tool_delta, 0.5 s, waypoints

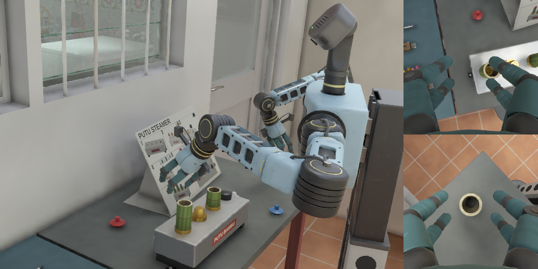R 366 682 1796, 45 89 12, 28 -1 -96, 60, tips 19 -38 131, 19 38 131, -19 38 131, -19 -38 131. L -30 549 1172, -41 82 40, 69 0 72, 47, tips 18 32 131, 19 -32 131, -19 -32 131, -19 32 131. Base. Camera 826, 2 33 94, 100 -7 0

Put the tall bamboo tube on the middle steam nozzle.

R488500529501501500486t500508500i500492500m500492500r500508500 L500500500500500500501t500500500i500499500m500500500r500501500 B500500500
